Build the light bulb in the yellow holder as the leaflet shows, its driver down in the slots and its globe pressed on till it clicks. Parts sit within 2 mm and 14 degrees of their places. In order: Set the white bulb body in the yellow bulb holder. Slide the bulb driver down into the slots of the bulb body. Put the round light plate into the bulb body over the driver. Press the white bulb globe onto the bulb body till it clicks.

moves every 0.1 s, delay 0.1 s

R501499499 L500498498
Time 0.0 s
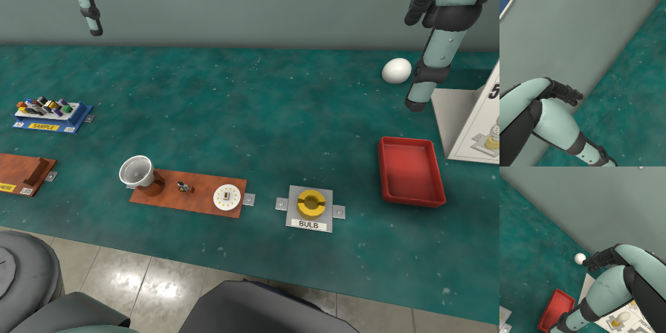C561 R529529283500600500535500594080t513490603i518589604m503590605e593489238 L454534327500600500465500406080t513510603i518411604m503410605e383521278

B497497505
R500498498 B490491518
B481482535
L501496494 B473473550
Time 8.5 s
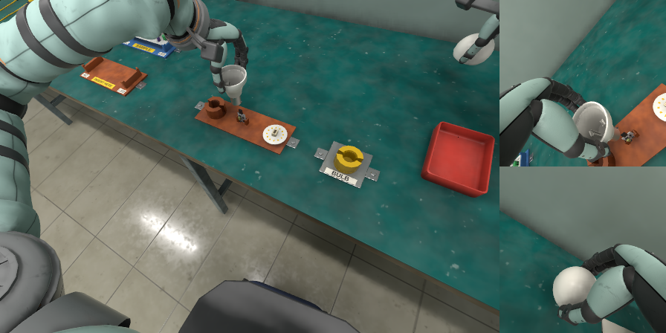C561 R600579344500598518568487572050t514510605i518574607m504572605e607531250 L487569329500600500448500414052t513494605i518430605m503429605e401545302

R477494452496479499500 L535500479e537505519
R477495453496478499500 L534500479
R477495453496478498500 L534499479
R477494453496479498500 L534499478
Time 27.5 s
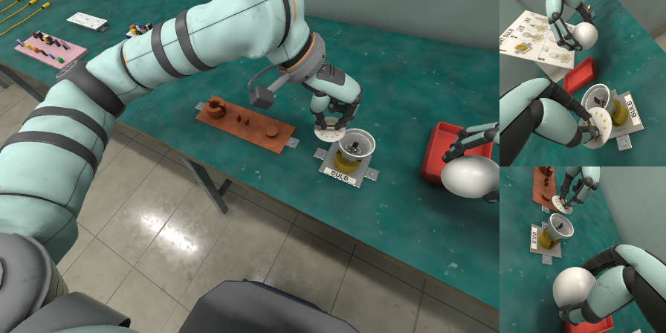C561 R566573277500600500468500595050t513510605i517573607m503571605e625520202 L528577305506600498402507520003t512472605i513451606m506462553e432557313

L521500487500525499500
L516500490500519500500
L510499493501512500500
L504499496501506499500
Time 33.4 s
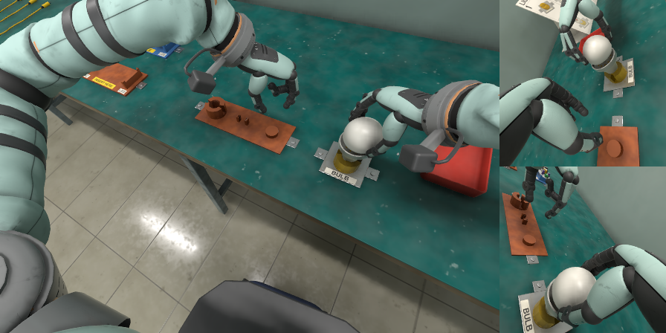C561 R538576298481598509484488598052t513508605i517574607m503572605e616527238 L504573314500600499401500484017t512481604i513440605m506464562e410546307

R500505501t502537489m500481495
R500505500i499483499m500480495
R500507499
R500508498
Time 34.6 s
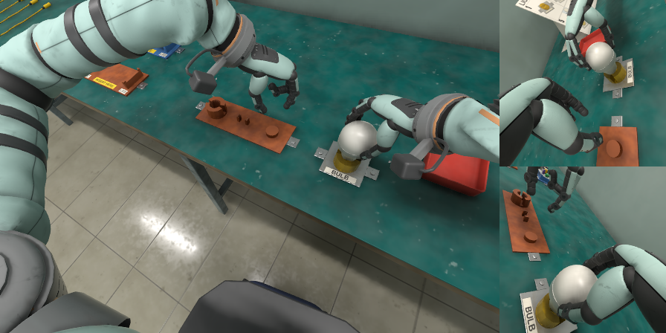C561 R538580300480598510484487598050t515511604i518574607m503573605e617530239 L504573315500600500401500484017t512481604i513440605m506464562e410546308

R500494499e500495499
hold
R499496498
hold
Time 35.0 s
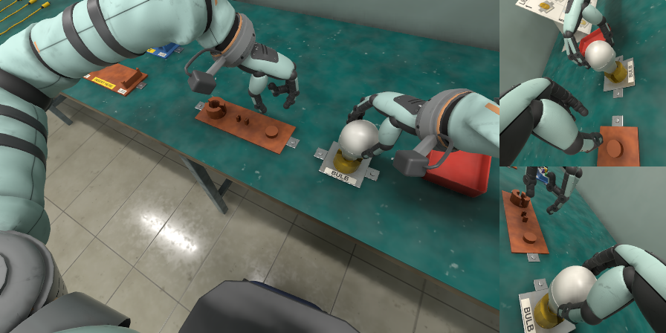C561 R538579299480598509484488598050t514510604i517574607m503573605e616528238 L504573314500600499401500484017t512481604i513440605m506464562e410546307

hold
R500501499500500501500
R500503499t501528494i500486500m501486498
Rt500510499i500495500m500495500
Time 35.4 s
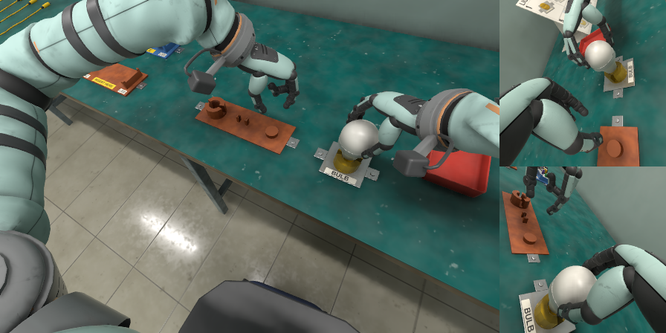C561 R538579299480598509485487598050t514510604i517574607m503573605e616528238 L504573314500600500401500484017t512481604i513440605m506464562e410546307

Rt500499500i500501500m500501500
R499499499t500499500
Rt500499500i500502501m500502500
Rt500499500i500502501m500502500
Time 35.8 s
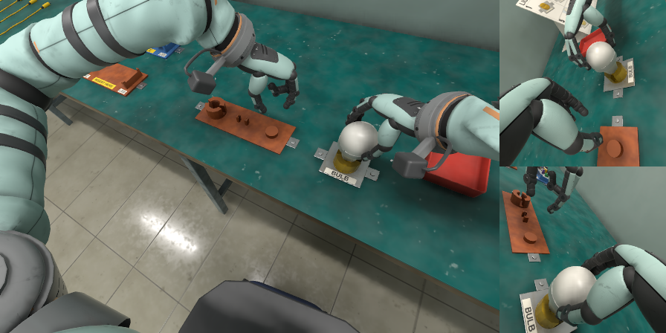C561 R538580299480597509485487598054t514508604i517576607m503574605e616529238 L504573314500600500401500484017t512481604i513440605m506464562e410546307

Rt500496500i500505500m500505500
Rt499492500i500506499
Rt499494500m501502500
Rt499497500i500503499m501498500e501518502
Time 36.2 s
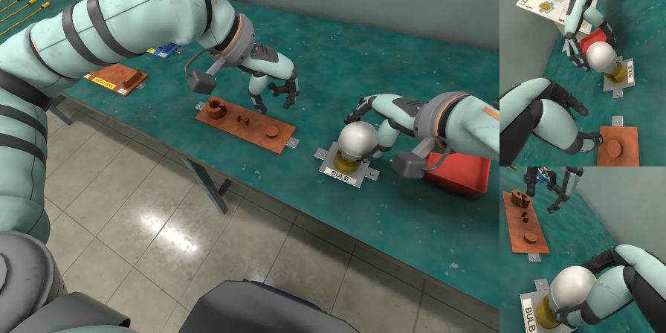C561 R538580299480597509485487598062t514504605i517580607m503578605e616529238 L504573314500600499401500484017t512481604i513440605m506464562e410546307

Rt499500500i500500499e504535502
Ri500498499e502543502
Ri500497499e499545502
Rt500501500i500497500e496545502
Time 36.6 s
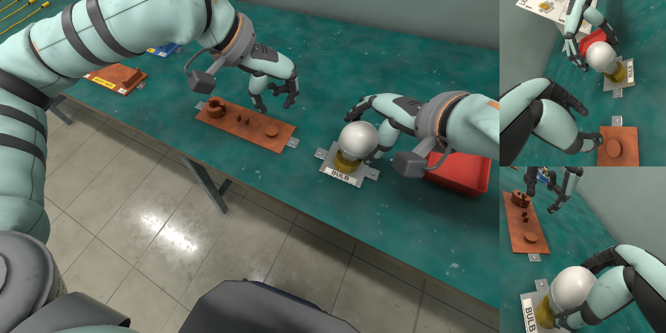C561 R538580299480597509485488598065t513501605i517581606m504577605e617541239 L504573314500600499401500484017t512481604i513440605m506464562e410546307

Ri500496500e493546503
Re489546503
R500497499t500496500i500502500m500504500e487538503
R500487499t500491500i500508500m500509500e494510504
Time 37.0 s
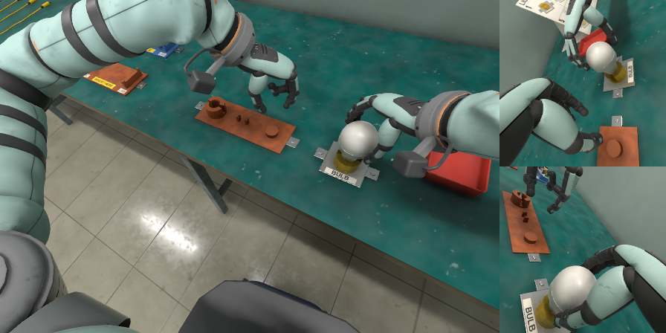C561 R538579299479597509485488598062t513502605i517577605m504577605e615560240 L504573314500600499401500484017t512481604i513440605m506464562e410546307

R499477496e502482504
R501469487e510462499
R503467477e513461492
R506473466e513475485
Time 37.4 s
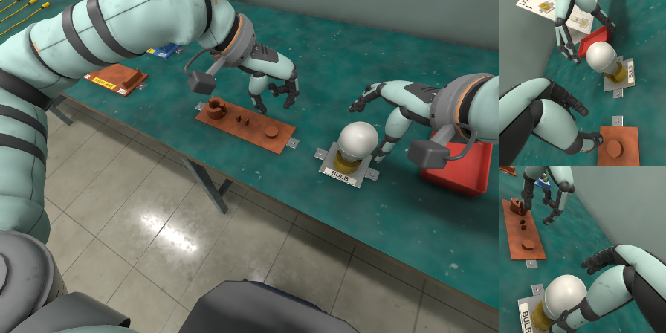C561 R538571297480597509485487598079t513493604i518585605m503585605e615555240 L504573314500600499401500484017t512481604i513440605m506464562e410546307

R506482460e513487481
R505491469e508496486
R502494484501498497500e494522505
R501494492e467571529
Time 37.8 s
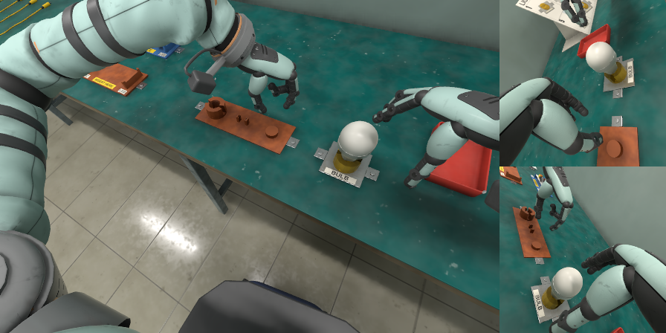C561 R540563283480597510485487598079t513493604i517585605m503585605e620548234 L504573314500600500401500484017t512481604i513440605m506464562e410546307

R501497493498501501500e459577528
R500500494497502503500e475541512
R499499496
hold
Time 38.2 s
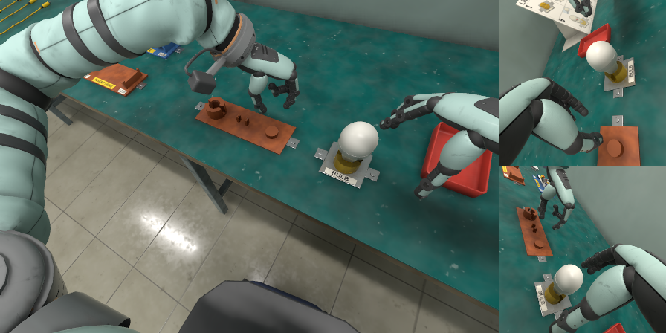C561 R541562280480597509484488598079t513493604i517585605m503585605e608571242 L504573314500600499401500484017t512481604i513440605m506464562e410546306

hold
hold
hold
hold
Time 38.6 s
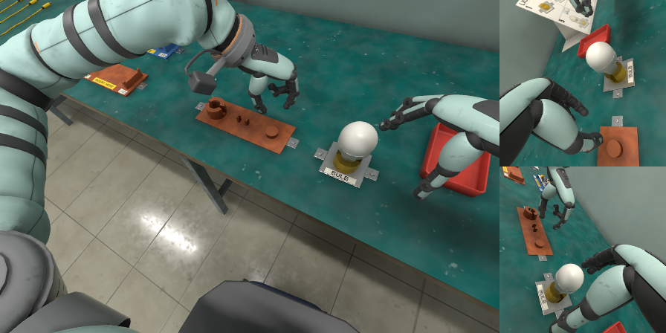C561 R541562280480598509484488598079t513493604i517585605m503585605e608571243 L504573314500600500401500484017t512481604i513440605m506464562e410546307

hold
hold
hold
hold
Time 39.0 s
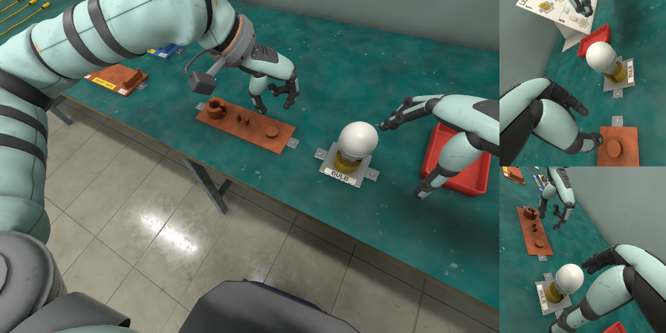C561 R541562280480598509484488598079t513493604i517585605m503585605e608571243 L504573314500600500401500484017t512481604i513440605m506464562e410546307

hold
hold
hold
hold
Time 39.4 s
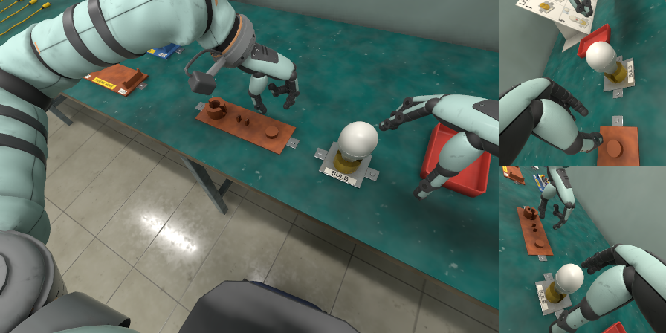C561 R541562280480598509484488598079t513493604i517585605m503585605e608571243 L504573314500600499401500484017t512481604i513440605m506464562e410546307

done
